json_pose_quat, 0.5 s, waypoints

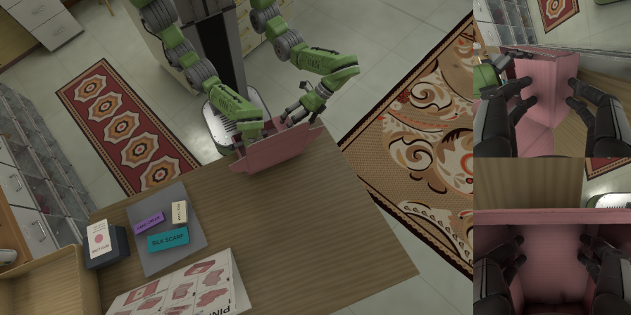R 607 -64 897, 0 0 -100, -100 -1 0, 88, tips 18 -52 147, 18 52 147, -18 51 147, -18 -53 146. L 585 101 953, 8 -67 -73, 1 74 -68, 56, tips 18 32 146, 18 -40 147, -18 -33 147, -18 32 147. Base. Camera 966 -162 1771, -39 3 -92, 37 92 -13
{"right": {"position": [0.607, -0.064, 0.897], "rotation": [0.001, 0.710, -0.704, -0.001], "gripper": 0.088, "thumb": [0.018, -0.052, 0.147], "index": [0.018, 0.052, 0.147], "middle": [-0.018, 0.051, 0.147], "ring": [-0.018, -0.053, 0.146]}, "left": {"position": [0.585, 0.101, 0.953], "rotation": [0.041, -0.011, 0.931, -0.362], "gripper": 0.056, "thumb": [0.018, 0.032, 0.146], "index": [0.018, -0.040, 0.147], "middle": [-0.018, -0.033, 0.147], "ring": [-0.018, 0.032, 0.147]}, "base": [0.000, 0.000, 0.000]}

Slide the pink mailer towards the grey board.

{"right": {"position": [0.605, -0.065, 0.884], "rotation": [0.002, 0.710, -0.704, -0.002], "gripper": 0.091, "index": [0.018, 0.055, 0.147], "middle": [-0.018, 0.049, 0.147], "ring": [-0.018, -0.045, 0.147]}, "left": {"position": [0.586, 0.084, 0.936], "rotation": [0.043, -0.004, 0.991, -0.130], "gripper": 0.042, "thumb": [0.018, 0.027, 0.146], "index": [0.018, -0.029, 0.146], "middle": [-0.018, -0.024, 0.145], "ring": [-0.018, 0.024, 0.145]}}
